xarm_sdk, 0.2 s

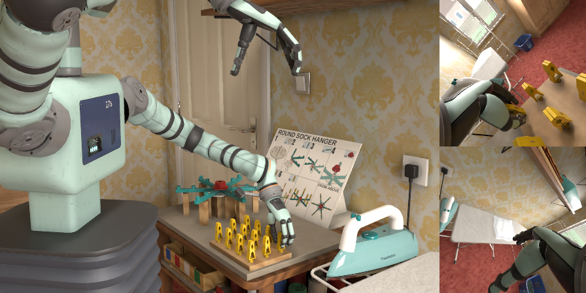R 453 -147 538, 0 0 -100, 100 0 0, 81, tips 13 -10 103, 18 89 104, 3 90 105. L 447 244 66, 0 0 -100, -69 72 1, 22, tips 13 -22 104, 18 -57 105, 3 -56 105. Base. Camera 534 -905 567, -20 96 -20, 98 20 -3
right.set_servo_cartesian([452.8, -147.0, 538.0, -180.0, 0.0, 90.1])
right.set_gripper_position(850)
right.move_thumb(12.6, -10.3, 103.3)
right.move_index(17.8, 89.0, 104.3)
right.move_middle(3.4, 89.6, 105.3)
left.set_servo_cartesian([446.9, 244.0, 65.9, 179.7, 0.0, -136.2])
left.set_gripper_position(228)
left.move_thumb(12.5, -22.3, 104.5)
left.move_index(17.8, -56.6, 105.4)
left.move_middle(3.5, -56.4, 105.3)
base.move(0.0, 0.0, 0.0)

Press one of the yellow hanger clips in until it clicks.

right.set_servo_cartesian([452.8, -147.2, 537.9, -180.0, 0.0, 90.1])
left.set_servo_cartesian([446.9, 243.4, 64.0, 180.0, 0.1, -136.2])
left.move_thumb(12.4, -22.2, 104.8)
left.move_index(17.8, -56.0, 105.1)
